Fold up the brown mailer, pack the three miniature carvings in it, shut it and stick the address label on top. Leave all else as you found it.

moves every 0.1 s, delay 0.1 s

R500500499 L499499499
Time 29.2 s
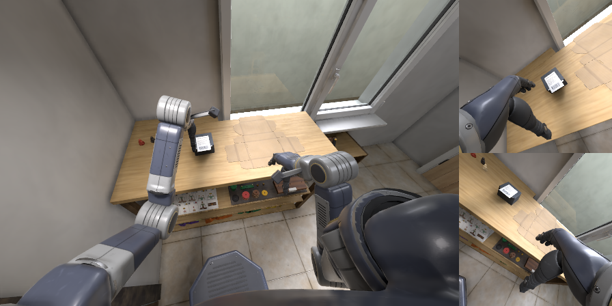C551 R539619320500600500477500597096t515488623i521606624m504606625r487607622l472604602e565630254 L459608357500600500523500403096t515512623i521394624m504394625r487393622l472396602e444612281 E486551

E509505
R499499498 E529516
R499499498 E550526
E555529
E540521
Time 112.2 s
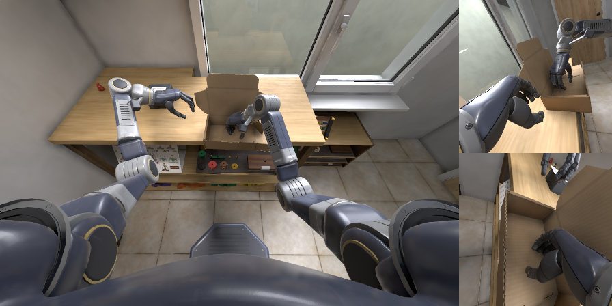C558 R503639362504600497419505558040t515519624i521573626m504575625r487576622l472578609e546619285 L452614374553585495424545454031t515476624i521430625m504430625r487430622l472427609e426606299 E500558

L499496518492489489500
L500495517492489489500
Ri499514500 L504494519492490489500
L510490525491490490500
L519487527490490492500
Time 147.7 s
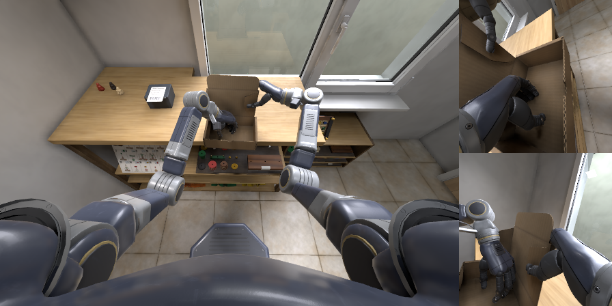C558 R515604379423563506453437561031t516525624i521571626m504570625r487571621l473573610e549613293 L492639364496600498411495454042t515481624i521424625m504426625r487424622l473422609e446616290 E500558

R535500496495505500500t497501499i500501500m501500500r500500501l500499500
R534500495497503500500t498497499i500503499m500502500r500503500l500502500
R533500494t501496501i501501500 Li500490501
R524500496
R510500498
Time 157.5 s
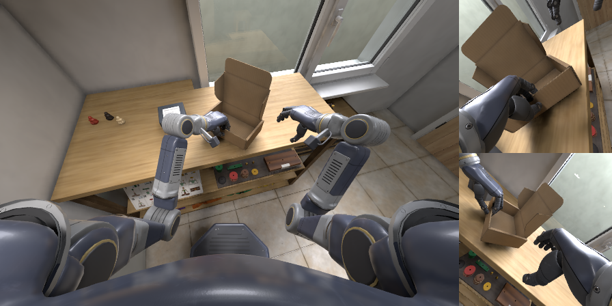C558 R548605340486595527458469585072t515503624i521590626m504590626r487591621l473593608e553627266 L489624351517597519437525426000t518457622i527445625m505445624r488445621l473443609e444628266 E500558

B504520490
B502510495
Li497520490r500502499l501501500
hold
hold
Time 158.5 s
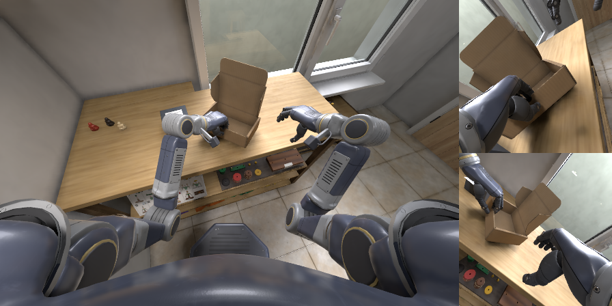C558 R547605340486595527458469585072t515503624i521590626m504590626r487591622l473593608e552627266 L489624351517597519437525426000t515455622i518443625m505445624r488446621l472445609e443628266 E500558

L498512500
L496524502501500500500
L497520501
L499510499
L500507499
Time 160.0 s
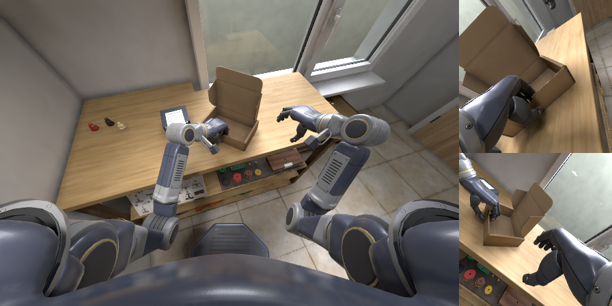C558 R547605340486595527458469585072t515503624i521590626m504590626r487591621l473593608e552627266 L488633352517597520437526426018t515468623i518434625m504435624r488436621l472434609e442629260 E500558

R500500501500499500500 L499496499t500505500i502497500m500496500r500496500l500496500
R503505513498495502500 L498476500t500506500i501496500m500495500r500495500l500495500
R507510525496491504500 L494457501t500504500m500496500r500496500l500496500
R509513531495490505500 L478460504499497501500t500505500i500496500m500496500r500496500l500496500
R509513532496489506500 L462473507498493502500t500504500i500496500m500496500r500496500l500496500
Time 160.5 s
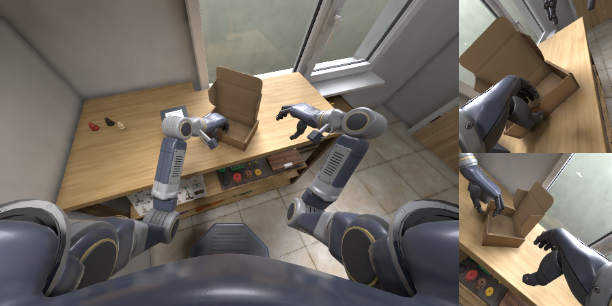C558 R549608346481595523452471583072t515503624i521590626m504590626r487591621l473593608e554626271 L487623352517597520437526427032t515476624i521430625m504429625r488429621l472427609e443628266 E500558

R509512531496489506500 L452485508497491502500
R508512530496489505500 L447493509497491503500t501503500i500497500m500498500r500498500l500497500
R508513530496489505500 L447497510497491503500m500499500
R508512529496491504500 L447497510497491503500t500503500i500498500m500498500r500498500l500498500
R505507518498495502500 L447497509497491503500
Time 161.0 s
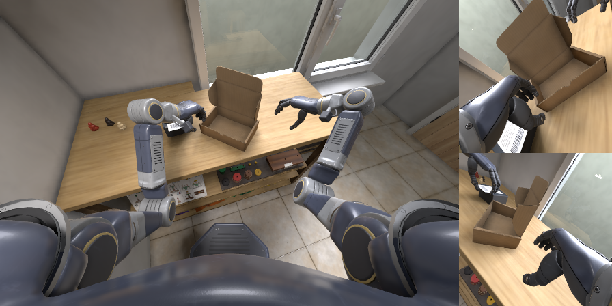C558 R553615363467594509438472573072t515503624i521590626m504590626r487591621l473593608e560617285 L461616357510598517449520416041t515481624i521425625m504425625r488425621l472422609e439625274 E500558

R501502505500498501500 L447496509498491503500i500498500m500498500r500498500l500498500
L446496509498491503500l500499500
L446497509498491503500t500502500i500498500m500498500r500498500l500498500
L447497509497490503500
L447497510497490503500t500503500i500498500m500498500r500498500l500498500
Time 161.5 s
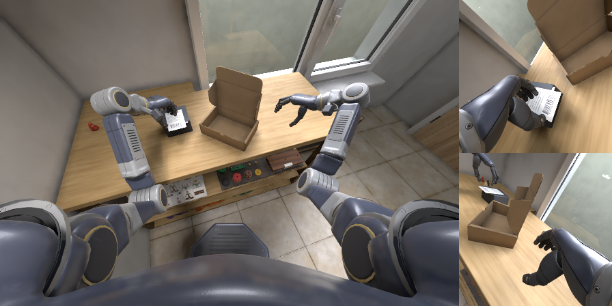C558 R554617368465593505435472571072t515503624i521590626m504590626r487591621l473593608e562613289 L431614363502599514463513408046t515483624i521422625m504422625r488422621l472420609e432620281 E500558

L447496510498491503500
L447496510498491503500i500498500m500498500r500498500l500498500
L447496509498491503500
L447497509498490503500t500502500i500498500m500498500r500498500l500498500
L448497509498490503500
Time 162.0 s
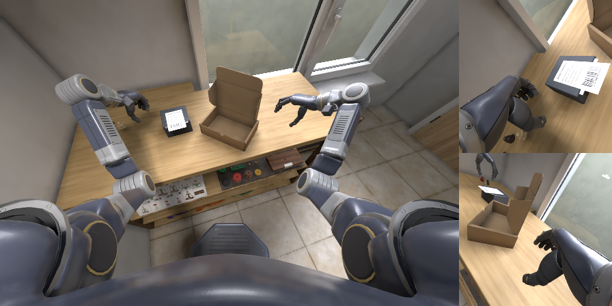C558 R554617367465593505435472571072t515503624i521590626m504590626r487591621l473593608e562613289 L402613369495600508479507402051t515486624i521420625m504420625r488420621l472417609e422613288 E500558

L448497510498491503500t500503500i500498500m500498500r500498500l500498500
L448498510497491503500
L450502509497491504500
L462518507499493503500
L477532504500496502500
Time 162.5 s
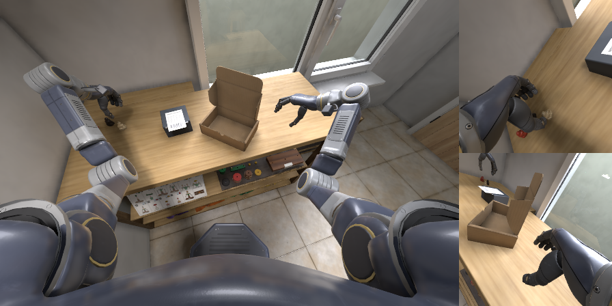C558 R555617367465593505435472571072t515503624i521590626m504590626r487591621l473593608e563614288 L373613375489599500497500400057t515489624i521418625m504418625r488417621l472415609e411601294 E500558

L490525501
hold
hold
hold
hold
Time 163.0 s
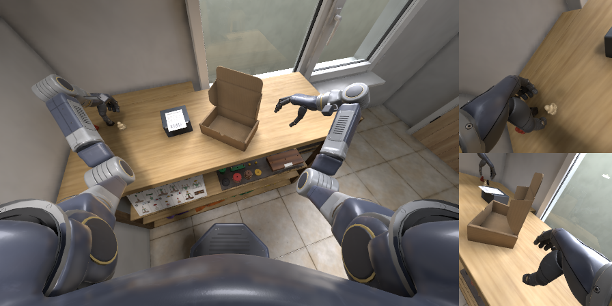C558 R555617367465593505435472571072t515503624i521590626m504590626r487591621l473593608e563614288 L366622376488599500500500400057t515489624i521418625m504418625r488417621l472415609e410602293 E500558

hold
hold
R501499499 L502499499
hold
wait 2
L499512499t500499500i500501500m500501500l500501500
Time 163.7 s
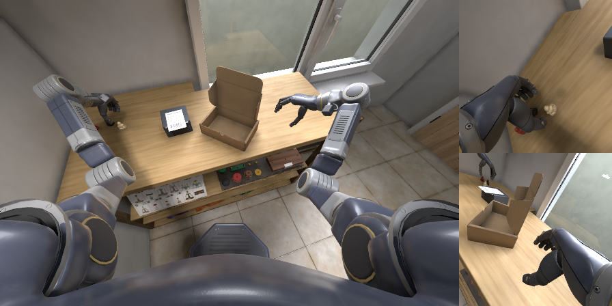C558 R555617367465593505435472571072t515503624i521590626m504590626r487591621l473593608e563613289 L367622376488599500500500400057t515489624i521418625m504418625r488417621l472415609e410603293 E500558

L498526499m499500500r500502500l500503500
L497532499t501494500i500503500m500501500
L498529499t500497500m500503500r500503500l500502500
L499520499t500496500m500501500
L500512499t500499500i500502500m500503500r500502500l500502500
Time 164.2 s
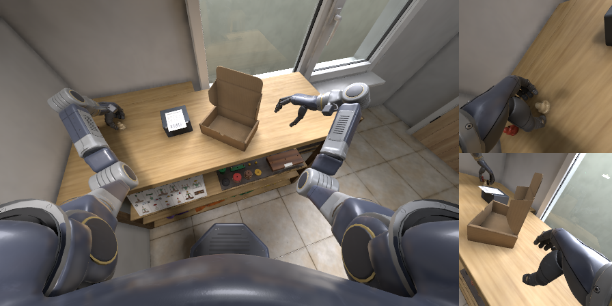C558 R555617367465594505435472571072t515503624i521590626m504590626r487591621l473593608e563613289 L366634376488599500500500400051t515485624i521420625m504419625r488419621l472418609e412606290 E500558

L500507499t500497500m500501500
L501506499t500500501m500502500l500501500
L501503499
Lt500501500
hold
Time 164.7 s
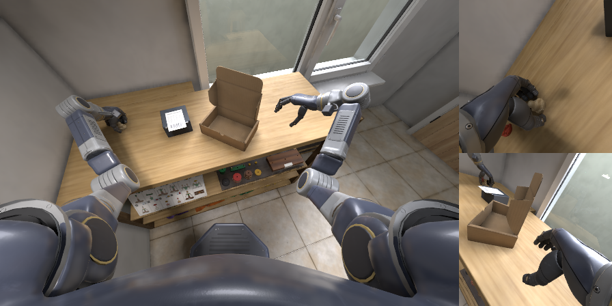C558 R555617367465594505435472571072t515503624i521590626m504590626r487591621l473593608e563613289 L366639376488599500500500400048t515484625i521422625m504421625r488421621l472419609e412607289 E500558

Lt500495499i500505500m500505500r500505500l500504500
Lt500495500
Lm500505500l500504500
Lt500497500i500504500m500505500r500504500l500505500
Lt500496500i500504500m500505500r500504500
Li500504500m500505500r500504500l500505500
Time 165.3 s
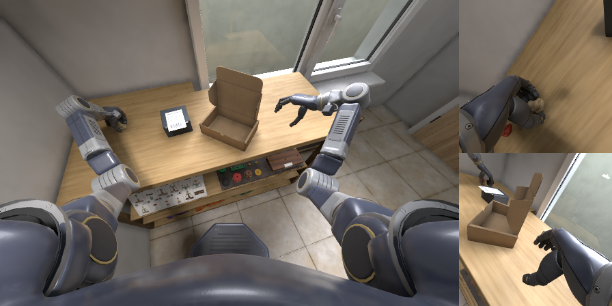C558 R555617367465593505435472571072t515503624i521590626m504590626r487591621l473593608e563613289 L366639376488599500500500400037t515479624i521427625m504428625r488426621l472424609e412607289 E500558

Lt500496500i500504500m500505500r500504500l500505500
Lt500496500i500504500m500505500r500504500l500505500
Lt500496500i500504500m500505500r500504500l500505500
Lt500496500i500504500m500505500r500504500l500505500
Lt500501500i500499500m500505500r500504500l500505500
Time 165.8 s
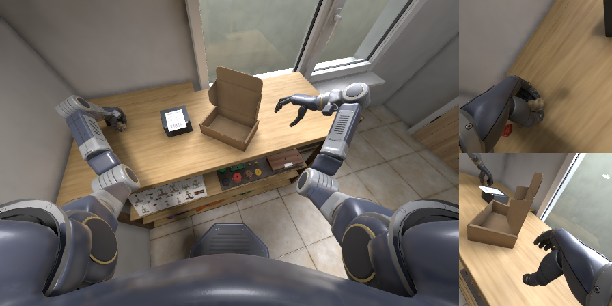C558 R555617367465593505435472571072t515503624i521590626m504590626r487591621l473593608e563613289 L366639376488599500500500400025t515474624i521433625m504436625r488433621l472432609e412607289 E500558

Lt500498500i500501500m500500499r500506500l500505500
Lt500492498i500502499m500500499l500503500
Lt501490498i500504499m500500499
Lt500495499i500502500
Li500503499m500502499
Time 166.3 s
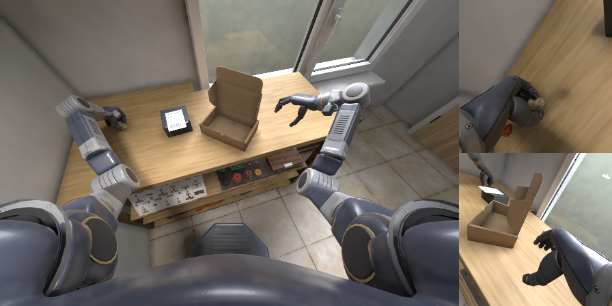C558 R555617367465593505435472571072t515503624i521590626m504590626r487591621l473593608e563613289 L366639376488599500500500400022t515472624i521434625m504437625r488440621l472438609e412607289 E500558

Lt501495499i500504499
hold
Lt501493498i500505499m500503500r500501500l500501500
L501496499t501492498
L501489499i500506499
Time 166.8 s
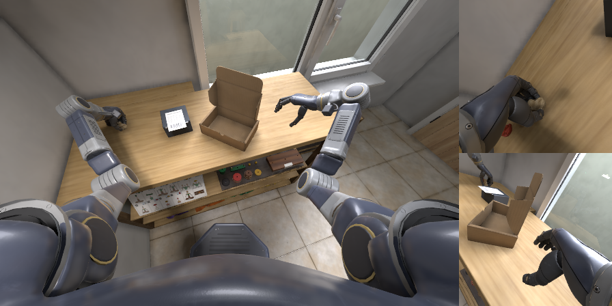C558 R555617367465593505435472571072t515503624i521590626m504590626r487591621l473593608e563613289 L366639376488599500500500400021t515472624i521434625m504438625r488440621l472438609e412607289 E500558

L500474499r500501500l500501500
L500458499t501492498i499507499m501503499
L505449499t501491498
L513449497
L527460495500502500500t501490498i500507498
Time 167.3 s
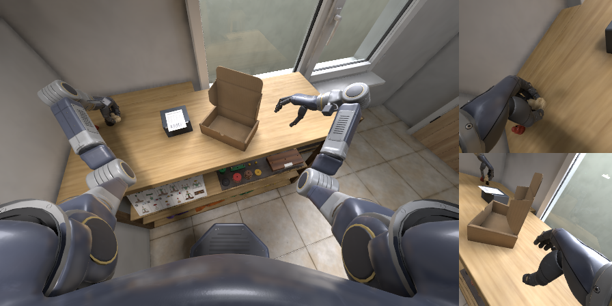C558 R555617367465594505435472571072t515503624i521590626m504590626r487591621l473593608e563613289 L366623376488599500500500400020t515471624i521435626m504438625r488442621l473440609e410603293 E500558

L541477494500505500500t501489498m500503499
L551491493499506500500
L554498492499506499500
L554501492500506499500
L554501492500506500500
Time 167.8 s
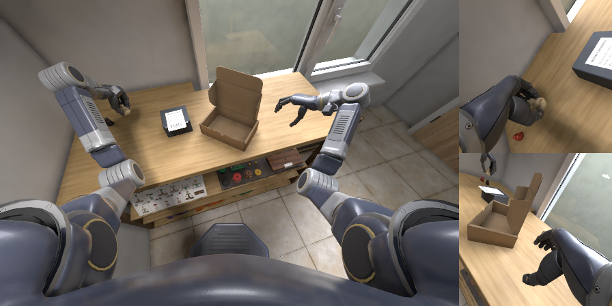C558 R555617367465593505435472571072t515503624i521590626m504590626r487591621l473593608e563613289 L388611373487599501492500400019t515471624i521435626m504439625r488442621l473440609e417607293 E500558

L554501492500506500500
L553501492500506499500
L553502492499506499500
L553501492499506500500
L554501492500506500500
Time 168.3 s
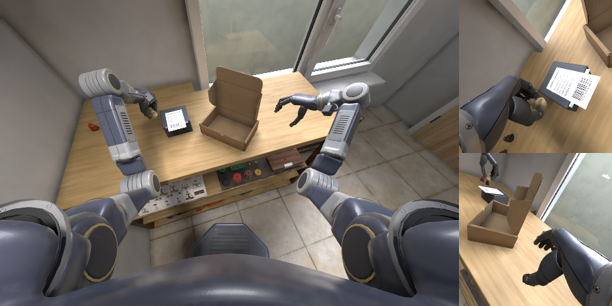C558 R555617367465593505435472571072t515503624i521590626m504590626r487591621l473593608e563613289 L418612369488599503481500402019t515471624i521435626m504439625r488442621l473440609e428614289 E500558

L553501492500506499500
L553501492500506499500
L553501492500506500500
L553501492500506500500
L553501492500506499500
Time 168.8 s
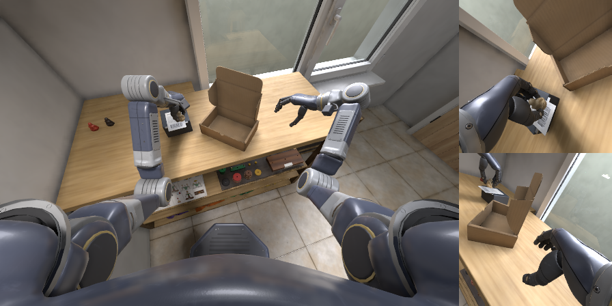C558 R555617367465593505435472571072t515503624i521590626m504590626r487591621l473593608e562613289 L447613365488599504470500405019t515471624i521435626m504439625r488442621l473440609e437618286 E500558

L552501492500506499500
L553500492500506500500
L553500492500505500500t502490497i499508498
L552501492500505500500
L552503493500506500500
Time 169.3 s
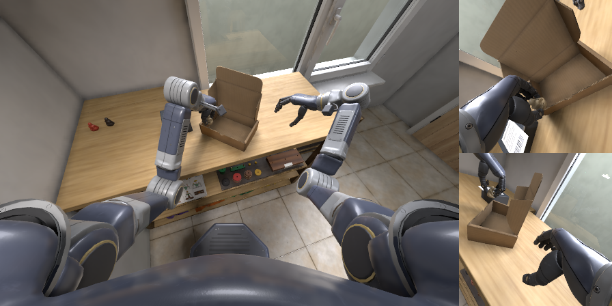C558 R555617368465593505435472571072t515503624i521590626m504590626r487591621l473593608e562613289 L477614360489599505460500408019t515471624i521435626m504439625r488442621l473440609e446617287 E500558

L552505495500506499500
L550511501500505499500
L545520510
L531520511
L513509505
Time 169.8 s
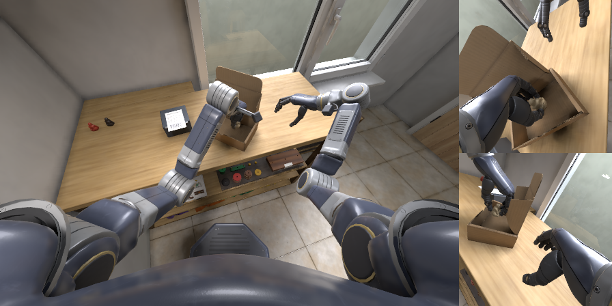C558 R554617368465593505435472571072t515503624i521590626m504590626r487591621l473593608e562613289 L505620361489599505452499412019t516471624i521435626m504439625r488442621l473440609e455614289 E500558

hold
L498499499
hold
hold
hold
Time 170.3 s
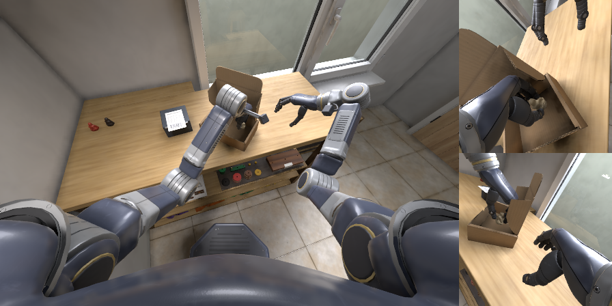C558 R554617367465593505435472571072t515503624i521590626m504590626r487591621l473593608e562613289 L508622362489599506452500412019t516471624i521435626m504439625r488442621l473440609e456614289 E500558

L497500500
hold
L498499499
hold
hold
L499512499
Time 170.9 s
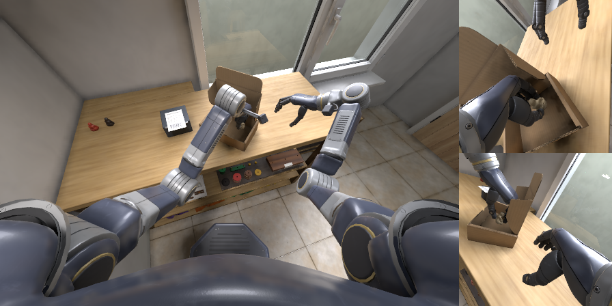C558 R555617367465593505435472571072t515503624i521590626m504590626r487591621l473593608e562613289 L508622362489599506452500412019t516471624i521435626m504439625r488442621l473440609e456614289 E500558

L499525499
L499530499
L499528499
L499522499
L499515499t501492498i500506498m500502499
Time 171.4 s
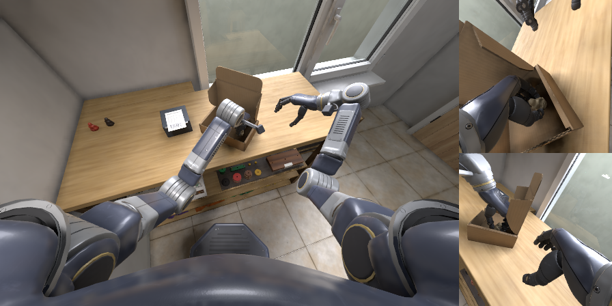C558 R555617367465593505435472571072t515503624i521590626m504590626r487591621l473593608e562613289 L508635362489599506452500412019t516471624i521435626m504439625r488442621l473440609e454618284 E500558

L500507499t500497500i500502500m500501500
Lt500501500i500499500m500499500r500499500l500499500
Lt500502500i500497500m500497500r500497500l500497500
L499501499t500503500i500496500m500496500r500496500l500496500
Lt500504500i500496500m500495500r500495500l500495500
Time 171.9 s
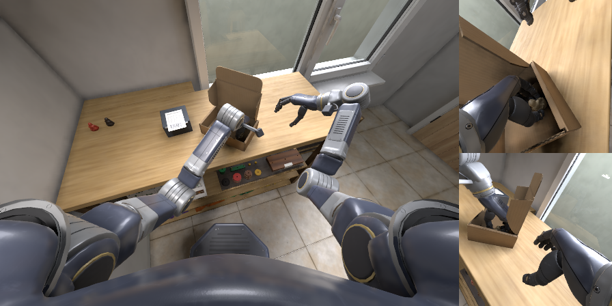C558 R555617368465593505435472571072t515503624i521590626m504590626r487591621l473593608e562613289 L508638362489599506452500412024t515473625i521433626m504437625r488440621l473438609e453619283 E500558

L499499499t500505500i500495500m500491500r500490500l500490500
Lr500490500l500490500
Ll500492500
hold
L499495499t500501500m500499500r500498500l500498500
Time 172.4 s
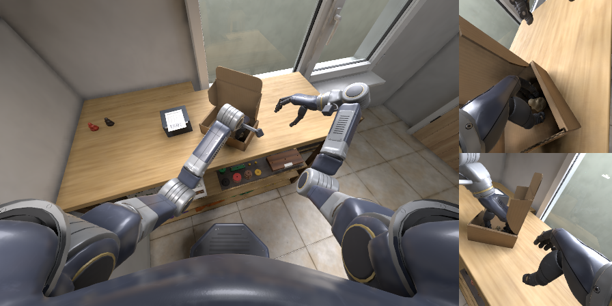C558 R554617368465593505435472571072t515503624i521590626m504590626r487591621l473593608e562613289 L508638362489599506452500412036t515478625i521427626m504428625r488428621l473426609e453619283 E500558

L499476499
L498457498t500503500i500497500m500497500r500496500l500496500
L490451493t500503500m500497500
L479456488t500503500i500497500m500497500r500497500
L465469488500497500500t500504500i500497500m500497500r500497500l500497500
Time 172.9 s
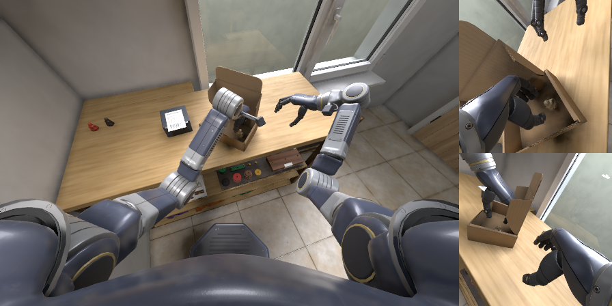C558 R554617367465593505435472571072t515503624i521590626m504590626r487591621l473593608e562613289 L505621360490599506452500412042t515481625i521425626m504425625r488424621l473422609e455616287 E500558

L454482491500495500500m500497500
L448492498500492499500
L446497505500490499500i500499500r500499500l500499500
L446499508501489499500t500501500
L447498508501489499500t500501500i500499500m500499500r500499500l500499500
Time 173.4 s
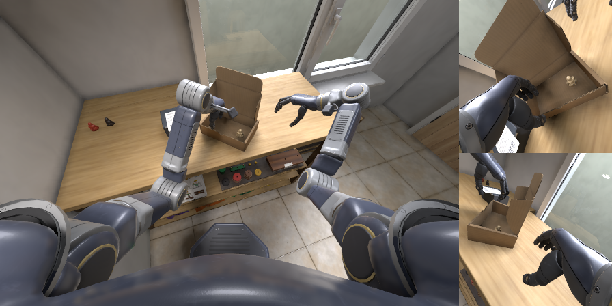C558 R555617368465593505435472571072t515503624i521590626m504590626r487591621l473593608e562613289 L479614360490599506464502407048t515484625i521422626m504422625r488421621l473419609e448618286 E500558

L447498508501489499500
L447498508501488499500t500501500i500499500r500499500
L447499508501488499500
L447499508501489499500t500501500i500499500m500499500r500499500l500499500
L447498508501489499500
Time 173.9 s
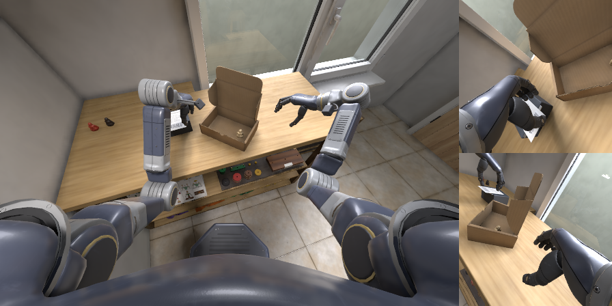C558 R555617368465593505435472571072t515503624i521590626m504590626r487591621l473593608e562613289 L450613365492600506486504401050t515486625i521421626m504421625r488420621l473418609e440619284 E500558

L447498508501489500500t500501500i500499500r500499500
L447498508501489500500
L447498508501489499500t500501500i500499500m500499500r500499500l500499500
L448498508502489499500
L448498508502489499500t500501500i500499500
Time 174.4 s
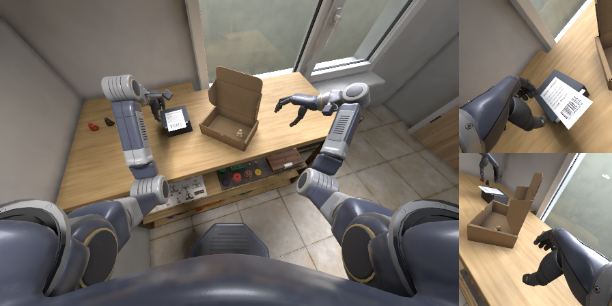C558 R555617367465593505435472571072t515503624i521590626m504590626r487591621l473593608e562613289 L421613370493600505507506400052t515487625i521420626m504420625r488419621l473417609e433617287 E500558

L448498508501489499500
L448497508501489499500t500501500i500499500m500499500r500499500l500499500
L448498508501489499500
L447498507502489499500t500501500i500499500r500499500
L447498507502489500500
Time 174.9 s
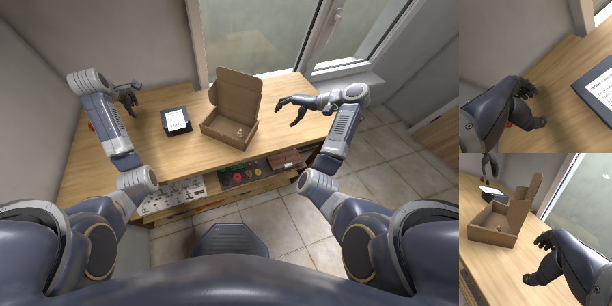C558 R555617367465593505435472571072t515503624i521590626m504590626r487591621l473593608e563613289 L392612375494600506527507404054t515488625i521419626m504418625r488418621l473416609e425611291 E500558

L448498508501489500500t500501500i500499500m500499500r500499501
L448498508501489499500
L448498508502488499500t500501500i500499500r500499500l500499500
L448499508502488500500
L451503507502489500500
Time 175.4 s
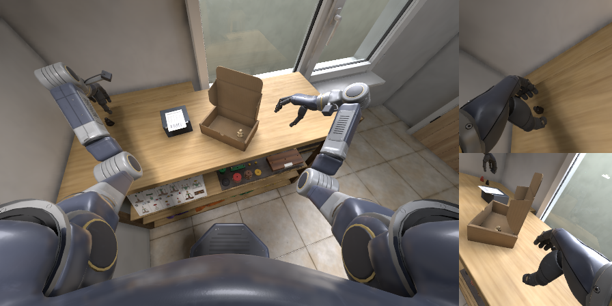C558 R555617367465593505435472571072t515503624i521590626m504590626r487591621l473593608e563613288 L363612380495600506547508412056t515489625i521418626m504418625r488417622l473415609e415601297 E500558

L464519505502492500500
L479532503501495500500
L491525501
hold
hold
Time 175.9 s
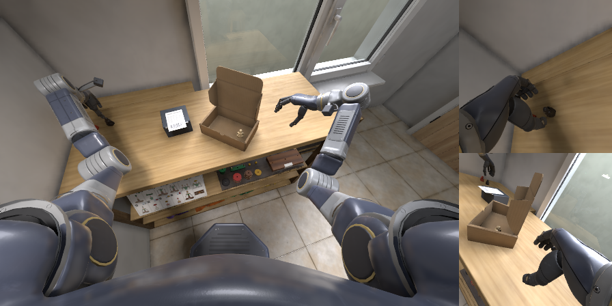C558 R555617367465594505435472571072t515503624i521590626m504590626r487591621l473593608e563613288 L349622383496600507556508418057t515489625i521417626m504418625r488417621l473414609e409596298 E500558

hold
hold
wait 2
L502499498
hold
L502499499
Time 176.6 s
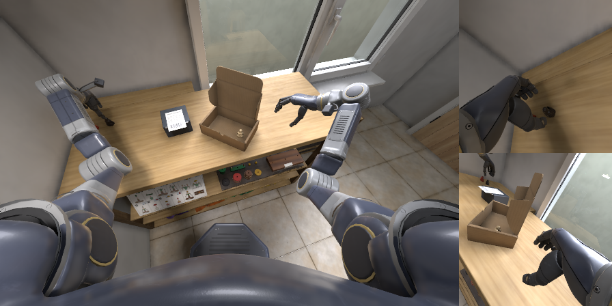C558 R555617367465594505435472571072t515503624i521590626m504590626r487591621l473593608e563613288 L349622383495600507556509418057t515489625i521417626m504418625r488417621l473414609e409596297 E500558

hold
hold
L499512498t500499500i500501500m500501500r500501500l500501500
L497526498i499500500m501500500r500502500l500503500
L496532498t500495500i500502500m500501500
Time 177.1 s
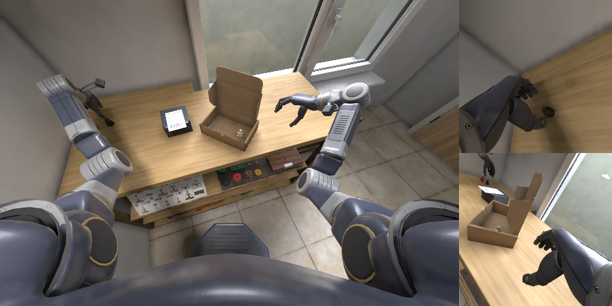C558 R555617367465593505435472571072t515503624i521590626m504590626r487591621l473593608e563613289 L349624383495600507556509418056t515489625i521418626m504418625r488417621l473415609e409597297 E500558

L497529498t500497500i500503500m500503500r500503500
L499521497t500497500i500502500m500501500r500502500l500501500
L500511498i500503500m500503500r500502500l500502500
L500507499t500497500m500501500
L500506499t500492499i500504500m500502500
